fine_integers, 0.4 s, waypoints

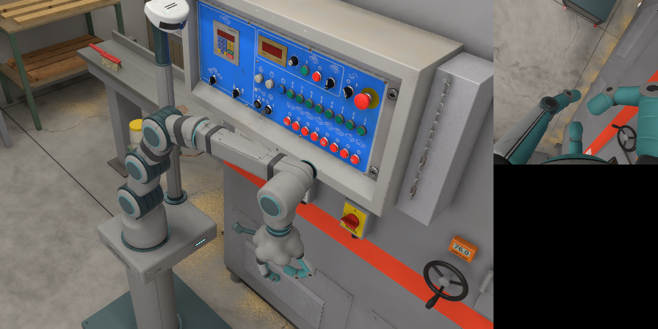R 595 28 1181, 0 5 -100, 9 99 5, 19, tips 0 0 179, 25 15 132, -25 14 132. Camera 1086 -582 2166, -55 55 -63, 69 72 2
59490,2767,118138,-1350,-31334,-826,1899,0,17,17877,2526,1477,13193,-2456,1437,13216

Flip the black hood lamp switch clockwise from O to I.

56857,8776,122940,-7971,-29123,-5158,1865,0,-46,17923,2545,1486,13184,-2454,1469,13241
